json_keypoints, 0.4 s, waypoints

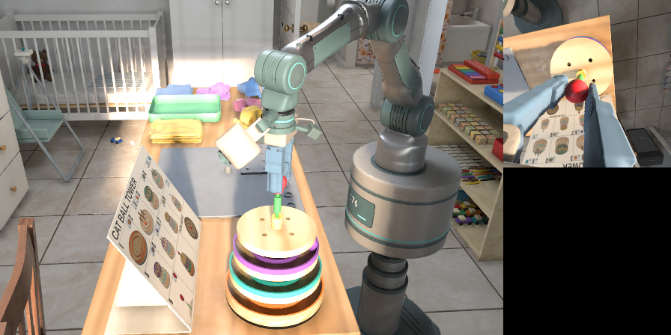R 599 286 313, 0 -1 -100, 70 71 -1, 33. Base. Camera 977 1077 823, -33 -82 -47, -93 37 1
{"arm": {"points": [599.3, 287.1, 433.3, 580.7, 267.4, 313.5, 617.7, 304.7, 313.1]}, "base": [0.0, 0.0, 0.000]}

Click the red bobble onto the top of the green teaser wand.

{"arm": {"points": [599.0, 285.5, 424.1, 583.2, 269.8, 304.2, 613.6, 300.8, 304.0]}, "base": [0.5, 0.3, 0.000]}
